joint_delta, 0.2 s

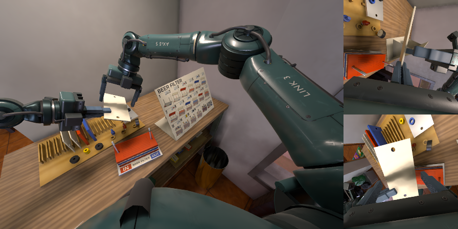R joints 108 3 -106 59 -43 68 36, 517 108 243, -11 49 -87, 18 -85 -50, 103. L joints 83 72 -83 122 -74 32 61, 463 144 237, 43 -76 -49, 11 -49 86, 3. Torso joints 419. Base. Camera 111 -18 503, 73 -16 -67, -21 -98 0

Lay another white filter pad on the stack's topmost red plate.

R487491496500494479505500 L500500500500500500500498
